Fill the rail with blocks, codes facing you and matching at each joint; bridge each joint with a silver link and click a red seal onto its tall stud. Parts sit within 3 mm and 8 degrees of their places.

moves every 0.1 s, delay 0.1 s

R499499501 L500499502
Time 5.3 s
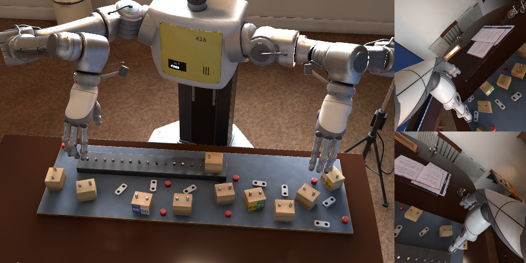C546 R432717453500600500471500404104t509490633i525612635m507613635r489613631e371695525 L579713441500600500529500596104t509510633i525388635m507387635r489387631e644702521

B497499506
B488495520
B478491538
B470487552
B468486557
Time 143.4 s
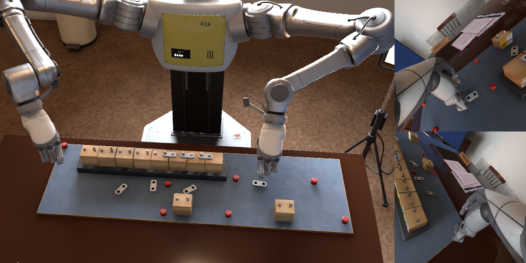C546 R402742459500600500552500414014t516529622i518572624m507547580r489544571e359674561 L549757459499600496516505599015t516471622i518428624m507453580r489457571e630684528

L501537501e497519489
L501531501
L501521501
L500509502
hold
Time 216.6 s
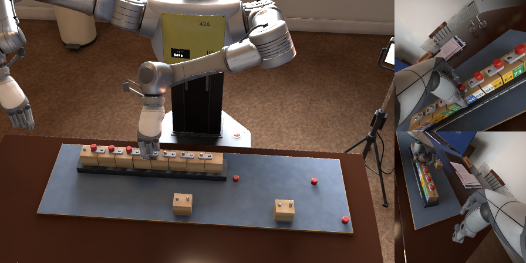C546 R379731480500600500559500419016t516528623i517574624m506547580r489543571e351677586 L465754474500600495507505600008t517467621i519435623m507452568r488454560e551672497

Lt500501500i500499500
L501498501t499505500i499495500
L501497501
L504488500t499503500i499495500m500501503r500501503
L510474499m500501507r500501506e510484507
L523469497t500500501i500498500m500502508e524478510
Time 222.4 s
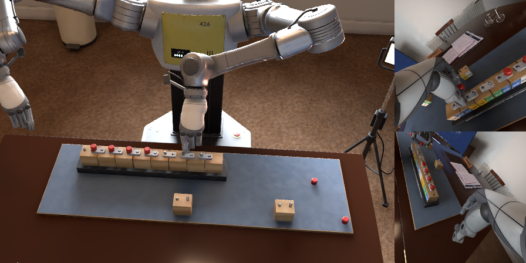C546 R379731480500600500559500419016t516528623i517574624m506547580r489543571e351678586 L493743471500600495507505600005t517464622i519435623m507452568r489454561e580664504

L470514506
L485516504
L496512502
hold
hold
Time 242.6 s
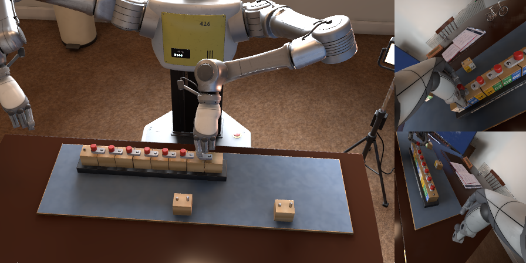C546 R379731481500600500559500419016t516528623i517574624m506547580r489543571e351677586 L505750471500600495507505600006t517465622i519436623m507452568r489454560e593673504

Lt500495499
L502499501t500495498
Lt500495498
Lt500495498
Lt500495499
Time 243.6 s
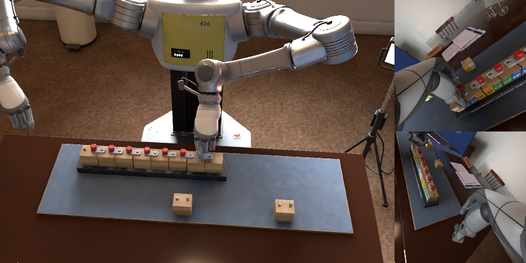C546 R379731481500600500559500419016t516528623i517574624m506547580r489543571e351677586 L505750471499600495507505600006t517465622i519436623m507452568r489454560e593674504

L501508501t499494498
L501508501t499495499
L501506501t499495499
Lt499495499
L501500501t499495499
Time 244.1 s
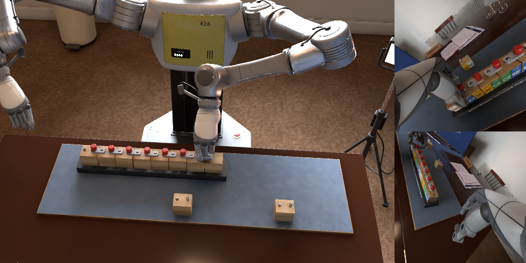C546 R379731480500600500559500419016t516528623i517574624m506547580r489543571e351677586 L505754471500600495507505600006t517465622i519436623m507452568r489454560e593677503

Lt499495499
Lt499495499
Lt499497499i500502499
L501499501t500500499i500501500
Lt500501500i500499500
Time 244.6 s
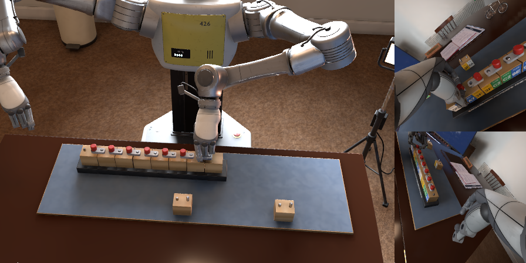C546 R379731480500600500559500419016t516528623i517574624m506547580r489543571e351677586 L505754471499600495507505600006t517465622i519436623m507452568r489454560e593677503

Lt500501500
Lt500501500i500499499
Lt500502500i500499500
L501498501t499505500i499495500m500500501r500500501
L501497501t499505500i499493500m500501506r500502505
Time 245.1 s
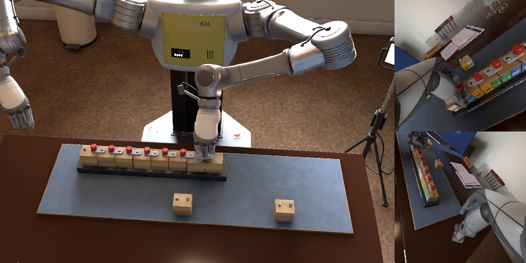C546 R379731481500600500559500419016t516528623i517574624m506547580r489543571e351677586 L505754471499600495507505600009t517467622i518434623m507452568r489454560e593677503

L501491501499498501500i499494500m500502508r500501506
L501481502497494502500m500501508r500501506
L501475504494489502500t500500501m500500506r500501506e492485503
L501477505492486502500m500499504e486484502
L501481505491485502500r500501504
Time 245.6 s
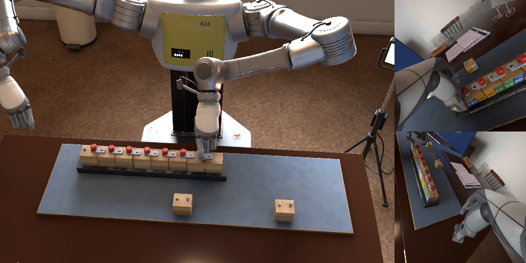C546 R379731480500600500559500419016t516528623i517574624m506547580r489543571e351677586 L505748472498600491498509600016t516472622i518427623m507453577r489455568e592673504

L501484504491485502500
L501488504492487501500m500500501
L500493504494490501500
L500496503496493500500
hold
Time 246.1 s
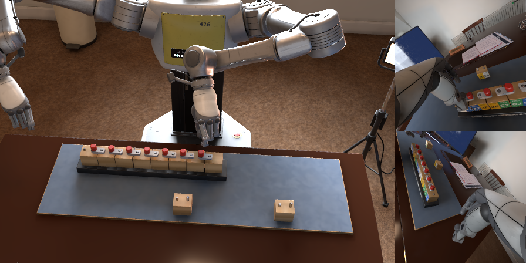C546 R379731480500600500559500419016t516528623i517574624m506547580r489543571e351678586 L505740473498597476474523594016t516472622i518427623m507453580r489456571e583668503

hold
hold
Li500499501
Lt501491502i500494502m500501505r500500501
Lt505470502i498462505m498490532r499500519
Lt510444493i503439496m497445555r497475550
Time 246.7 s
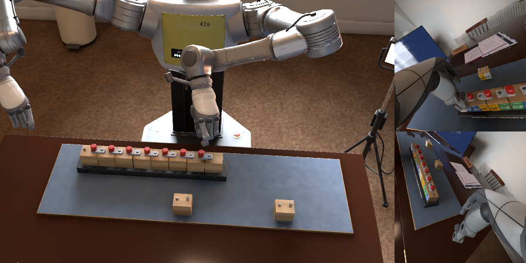C546 R379731480500600500559500419016t516528623i517574624m506547580r489543571e351678586 L505740473500597474471524593013t517468624i517423625m507454583r489457572e582667503

Lt512438481i506432480m498396535r493421552
Lt510452477i512455477m500396501r493391516
Lr495412485
Lt502491491i506496497m501480485r499468485
Lt500501499i498513512m500500499r500496497
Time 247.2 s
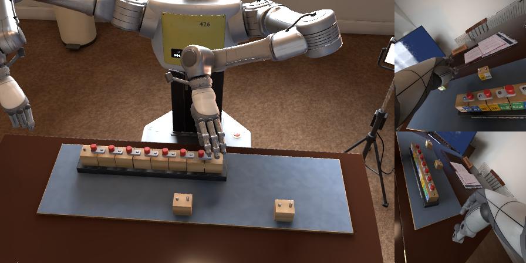C546 R379731480500600500559500419016t516528623i517574624m506547580r489543571e351678586 L505740473500597474471524593038t530399605i527347607m505341617r482350612e582667503

Lt498513501i491543528m499545520r501528516
Lt495531496i490576529m500595504r504573511
Lt494546486i495586514m502602466r507599475
Lt494543484m503566446r506576447
hold
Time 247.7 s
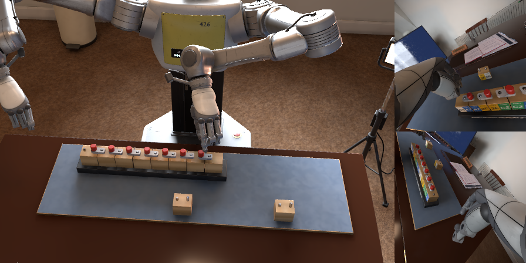C546 R379731480500600500559500419016t516528623i517574624m506547580r489543571e351678586 L505740473500597474471524593000t524436600i517426639m505444607r487442611e582667503

Lt499508494i501510498
Lt500504498i500502500m500501496r500501493
L501500501i500502500r500500496
L501505501499498501500
L501510502498496501500
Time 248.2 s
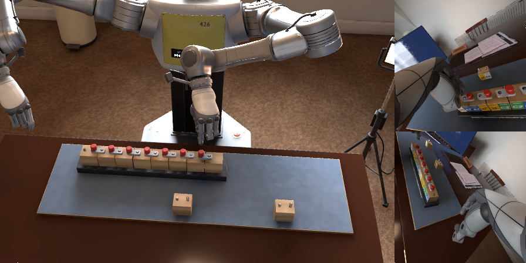C546 R379731481500600500559500419016t516528623i517574624m506547580r489543571e351678586 L505740473500597474471525592000t522452587i519448635m507453581r489457572e582668503

L501512502498496500500
L501510502498497500500
L501506502498498500500
hold
hold
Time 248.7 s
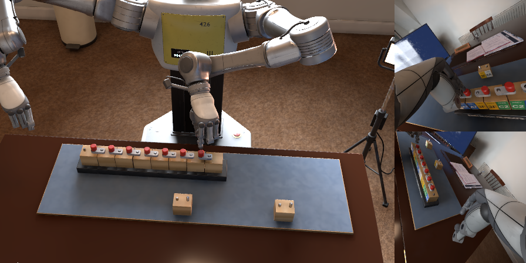C546 R379731480500600500559500419016t516528623i517574624m506547580r489543571e351678586 L505745474501596471466528590000t522453587i519450634m507453580r489457572e578671500

hold
L501502500
L501505500
L501509501e496504497
L501511501
L501512501
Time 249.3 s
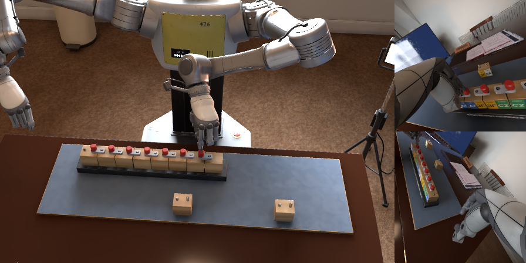C546 R379731480500600500559500419016t516528623i517574624m506547580r489543571e351678586 L505748473501596471466528590000t522453587i519450634m507453580r489457572e577672499

L501516501i499498501
L501516500i499498501
hold
hold
hold
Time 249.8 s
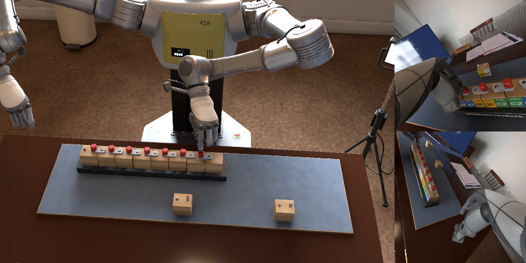C546 R379731481500600500559500419016t516528623i517574624m506547580r489543571e351677586 L505749474500595469466530589000t522453587i518448635m507453580r489457572e576674498

L502504499i499498501
L501494500
L494489500502502500500i499499500
L486488503501505500500e492491502
L475492504500508500500i500501500e485494499
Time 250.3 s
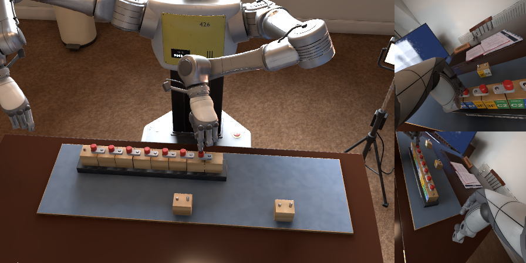C546 R379732480500600500559500419016t516528623i517574624m506547580r489543571e351678586 L504747473501596471467527590000t522453587i518447635m507453580r489457572e577672499

L469497504499510500500i500501500e481500496
L477502502500508501500
L490505501500504501500
L499509501
L501512501
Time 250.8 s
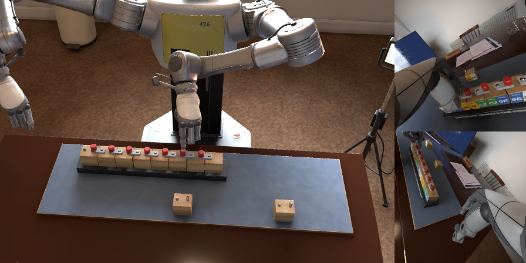C546 R379731480500600500559500419016t516528623i517574624m506547580r489543571e351678586 L492746474497596471479527594000t522453587i519448635m507453580r489457572e570672498

L501514501
L501516501
L501516500
hold
Li501503499
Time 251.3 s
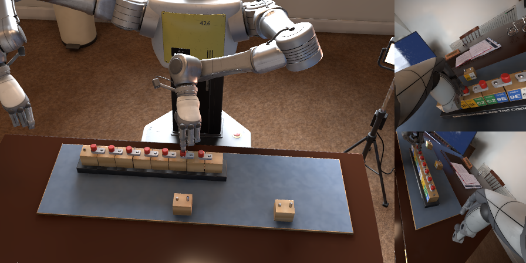C546 R379731481500600500559500419016t516528623i517574624m506547580r489543571e351677586 L492749475496595469479529593000t522453587i518446635m507453580r489457572e569675497

Li501503499
L501514499i501504499
L501505499
L500494500e502492503
L493490500502503500500i501505498e498490504
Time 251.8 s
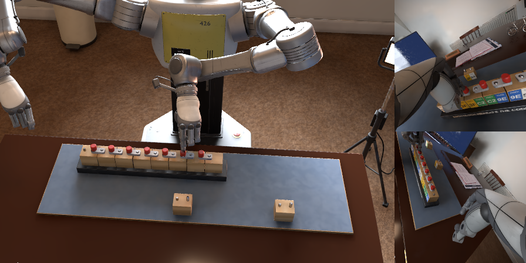C546 R379731481500600500559500419016t516528623i517574624m506547580r489543571e352678586 L492748475497595470479529593000t522453587i518447635m507453580r489457572e569675497

L485488502500506500500i500502499
L476492504500508500500i499498501
L470497504500510500500i499498501
L477502502500508500500
L490505501500504501500i500499500
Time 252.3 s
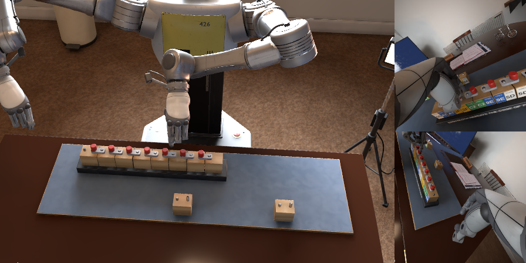C546 R379731481500600500559500419016t516528623i517574624m506547580r489543571e351678586 L482745475494596472490527596000t522453587i519449634m507453580r489457572e564672497

L499509501e496506497
L501512501
L501514501i500498501
L501516501i500499500
L501516500
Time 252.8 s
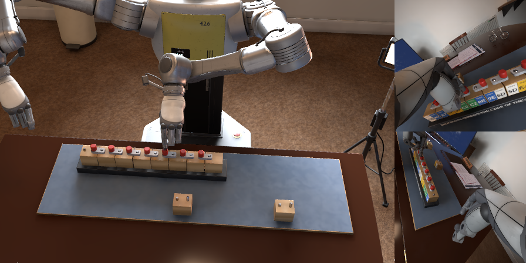C546 R379731481500600500559500419016t516528623i517574624m506547580r489543571e351677586 L479749475492595471493528596000t522453587i519451634m507453580r489457572e562675496

Li499497501
Li499497501
hold
L501514500
L501504499i499497501
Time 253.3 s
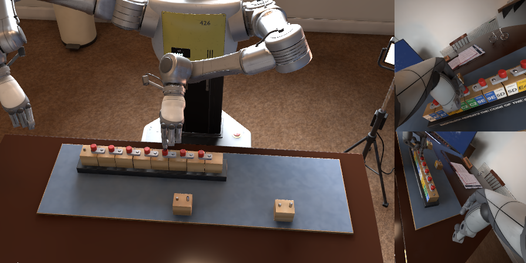C546 R379731481500600500559500419016t516528623i517574624m506547580r489543571e351677586 L479749475492595470492529595000t522453587i519450634m507453580r489457572e562675496

L500494499i499496501
L494489500501502499500e498492503
L485488503500505500500i500497501e493491503
L475492505500509500500i500498501e486497501
L470497503500511500500e483502499
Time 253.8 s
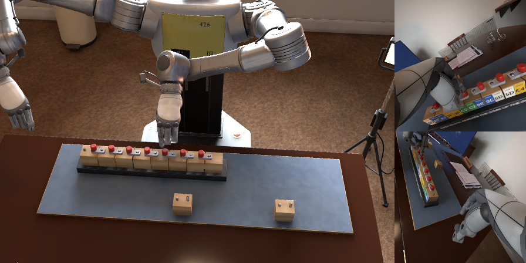C546 R379731480500600500559500419016t516528623i517574624m506547580r489543571e351678586 L475746475492596473496527596000t522453587i519449634m507453580r489457572e560673497

L478502501500508501500i499500500
L490505501i500501500
L498509501
L501512501
L501514501
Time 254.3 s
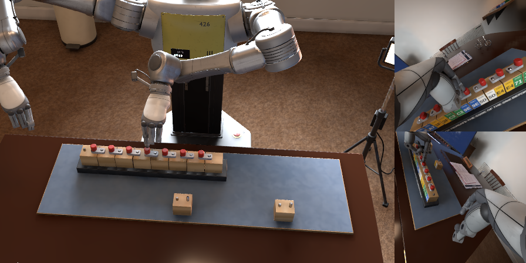C546 R379731480500600500559500419016t516528623i517574624m506547580r489543571e351678586 L466747476489596474506527596000t522453587i519448634m507453580r489457572e555675496

L501517501
L501517500
hold
Li500502499
hold
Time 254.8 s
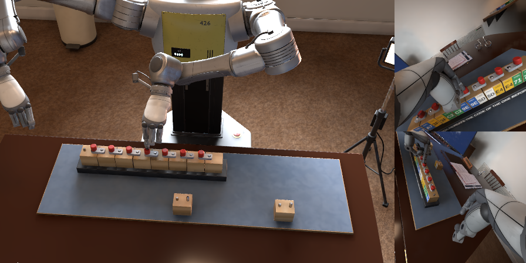C546 R379731481500600500559500419016t516528623i517574624m506547580r489543571e351677586 L466748476487595472506529595000t522453587i518447635m507453580r489457572e555677495

L502515500i500502499
L502505500i500501500
L500495500502501499500i500499500e500492503
L494490500501502499500i500501500
L486488502500505500500i500502499
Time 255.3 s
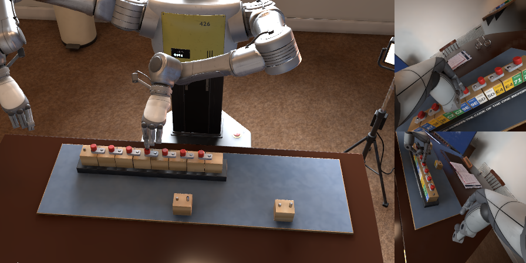C546 R379732480500600500559500419016t516528623i517574624m506547580r489543571e351678586 L465748476488596473507528596000t522453587i518447635m507453580r489457572e555676496

L475492504500508500500i500499500
L469497503500510500500
L477501501500508500500i500500501
L490505500
L499509501e496506498
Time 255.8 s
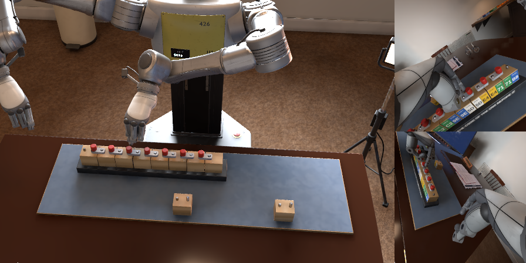C546 R379731480500600500559500419016t516528623i517574624m506547580r489543571e351678586 L453745476486596475520527594000t522453587i519448634m507453580r489457572e549675496

L501512501e497509497
L501513501i500499500e496511497
L501516501e497512496
L501517501i499498501e496510497
Li500499500
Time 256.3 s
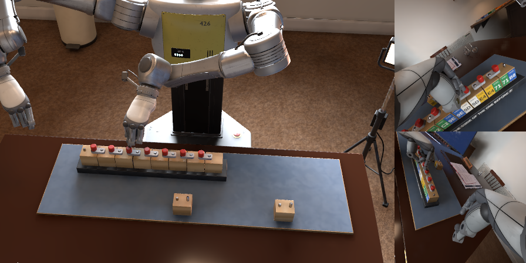C546 R379731481500600500559500419016t516528623i517574624m506547580r489543571e351677586 L453749477484595474520529594000t522453587i519451634m507453580r489457572e548678495

hold
Li500499501
L501514500
L501504500
L506494499502499499500i499497501
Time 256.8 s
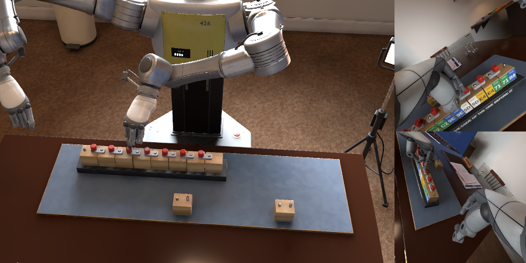C546 R379731481500600500559500419016t516528623i517574624m506547580r489543571e351677586 L453748477484595474520529594000t522453587i519450634m507453580r489457572e548678495

L531490498501491500500i500499500e518489503
L556488499500483500500e529485504
L555492500500483500500e527490503
L542496500500487499500i500501500e519496502
L532500499500489499500i500503499e513497502
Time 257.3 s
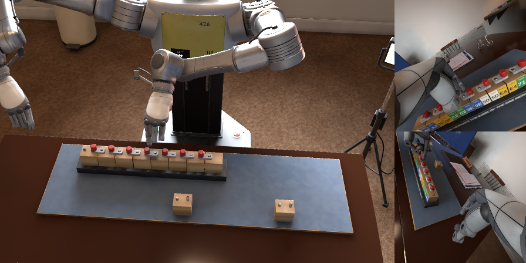C546 R379731481500600500559500419016t516528623i517574624m506547580r489543571e351677586 L470745476488596473503528596000t522453587i519448634m507453580r489457572e558673497

L531500499500489499500i500502500
L531499500500490499500i500499500
L532499500500490499500i500498501
L532499499500489500500
L531500499500490500500i500498501e514496504
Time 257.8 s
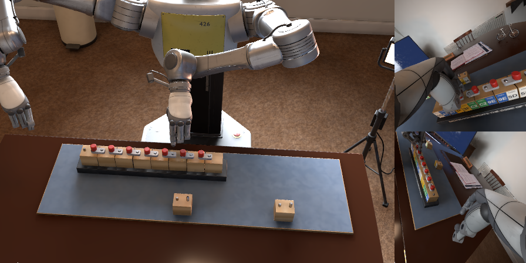C546 R379731481500600500559500419016t516528623i517574624m506547580r489543571e351678586 L487745475494596471485528595000t522453587i519450634m507453580r489457572e567672498

L531500499500490499500e514496504
L530499500500490499500e514499503
L526502500500492499500e512501502
L519506500500494500500
L510510500
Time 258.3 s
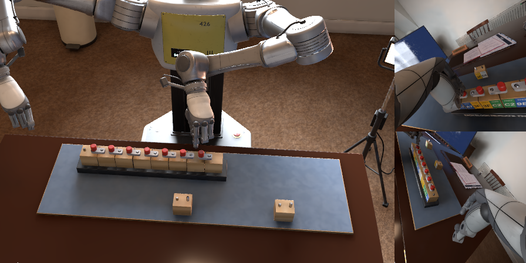C546 R379731481500600500559500419016t516528623i517574624m506547580r489543571e351678586 L503745474500596471468528591000t522453587i519448635m507453580r489457572e576671500

L504512500
L501515500
L501519501
L501520501i499500500
L502520499
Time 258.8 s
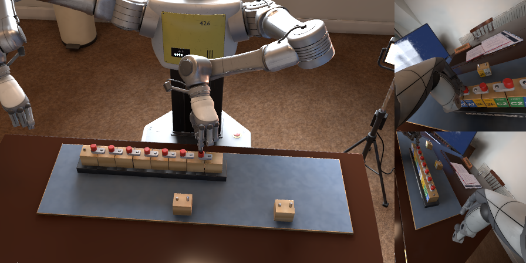C546 R379731481500600500559500419016t516528623i517574624m506547580r489543571e351677586 L505749474500595469466529589000t522453587i519447635m507453580r489457572e577674498

L502520498
hold
L502518499
L502506499
L499494499503501499500e500491504
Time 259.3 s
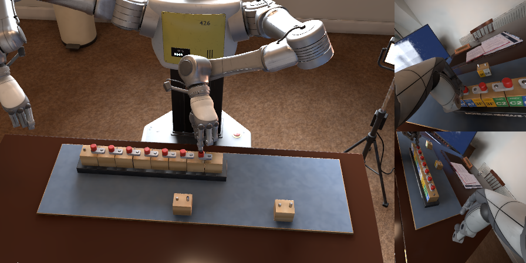C546 R379731481500600500559500419016t516528623i517574624m506547580r489543571e351677586 L505749474500595469466530589000t522453587i518447635m507453580r489457572e576674498

L480490500502507499500i500502499e488490502
L459488504501513500500e477493498
L454491506500515501500e474498496
L459496505500514501500
L463499503500513501500i500499501
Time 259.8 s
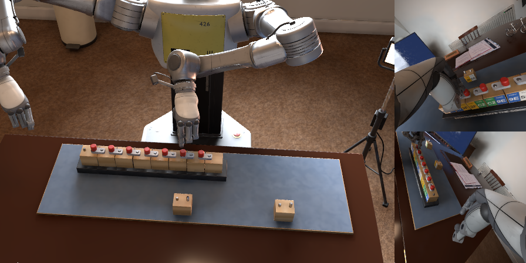C546 R379731481500600500559500419016t516528623i517574624m506547580r489543571e351678586 L489745475496596471482528594000t522453587i519449634m507453580r489457572e569671498

L463500503500512501500
L463499503500512501500e479505497
L465499503500512501500e482504498
L473501502499510501500e486505498
L484505502499506501500
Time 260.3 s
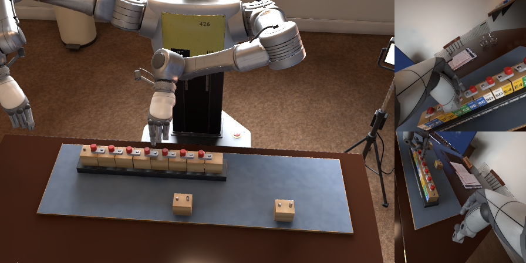C546 R379731481500600500559500419016t516528623i517574624m506547580r489543571e351678586 L469745476490596473503527596000t522453587i519448635m507453580r489457572e558673497

L493509501500503501500
L499512501
L501515501
L501519501
L501521501
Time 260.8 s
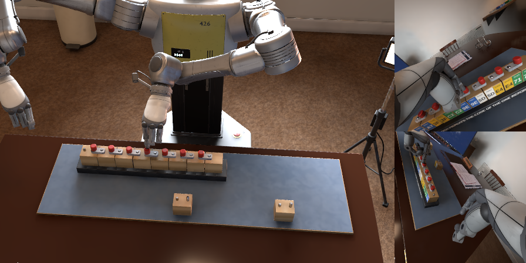C546 R379731481500600500559500419016t516528623i517574624m506547580r489543571e351677586 L466748476488595472506529596000t522453587i519448635m507453580r489457572e555676495

hold
hold
Li500503499
L501518499
L502507499e499499501
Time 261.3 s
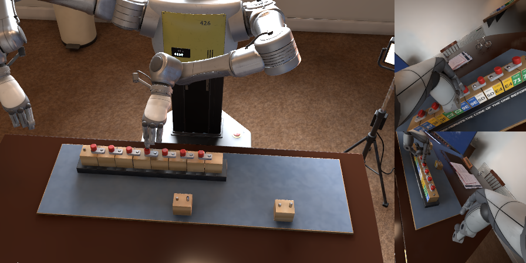C546 R379731481500600500559500419016t516528623i517574624m506547580r489543571e351677586 L466749477487595471506530595000t522453587i518447635m507453580r489457572e555677495

L499495499503501499500e501492503
L486490500502505499500i500503499e494493503
L472488502500509500500i500501500e486495502
L465491503499511500500i500499500
L463495503500512500500
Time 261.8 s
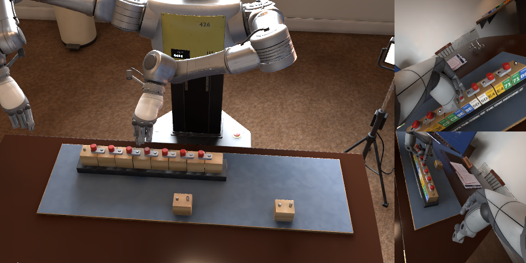C546 R379731480500600500559500419016t516528623i517574624m506547580r489543571e351678586 L457746476486596474515528595000t522453587i519450634m507453580r489457572e552674496

L463498502500513501500
L465499502500512501500i500498501e482507499
L475502502500509501500e485506500
L487504501
L496508501499502501500
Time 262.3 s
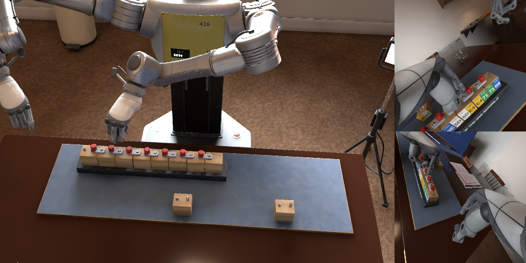C546 R379731481500600500559500419016t516528623i517574624m506547580r489543571e351677586 L440746477482596478533527590000t522453587i519449634m507453580r489457572e542677496

L500511501
L501514501
L501517501i499499500
L501517500
L501516499502500499500i499498501
